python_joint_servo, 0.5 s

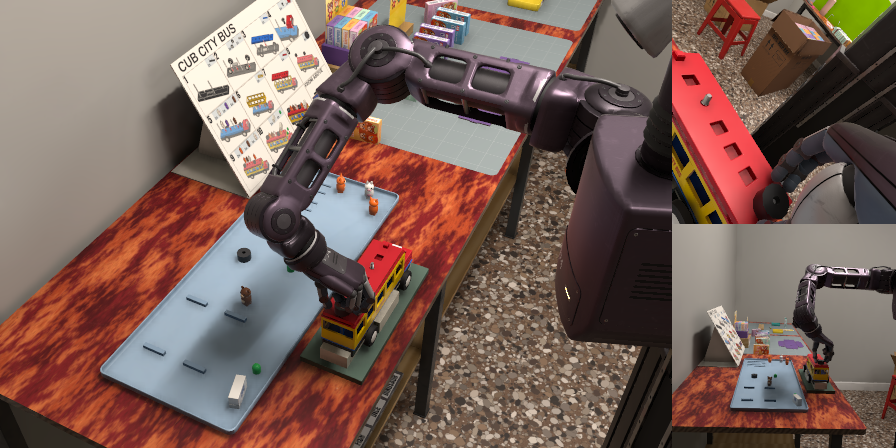R joints 95 27 -127 89 127 -79 -134, 398 -126 123, 0 0 -100, -100 0 0, 31, tips 13 17 104, 20 61 105, 5 61 106, -9 34 55, -18 32 50. Torso joints 710. Base. Camera 332 675 987, 7 -75 -66, -100 -10 0
arm.servo_j([1.650, 0.471, -2.212, 1.548, 2.219, -1.379, -2.343])
arm.gripper.move(0.031)
arm.move_thumb(0.013, 0.017, 0.104)
arm.move_index(0.020, 0.061, 0.105)
arm.move_middle(0.005, 0.061, 0.106)
arm.move_ring(-0.009, 0.034, 0.055)
arm.move_little(-0.018, 0.032, 0.050)
torso.move(0.710)
base.move(0.000, 0.000, 0.000)

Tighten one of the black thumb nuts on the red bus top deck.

arm.servo_j([1.738, 0.298, -2.350, 1.622, 2.074, -1.416, -2.719])
arm.move_index(0.020, 0.062, 0.105)
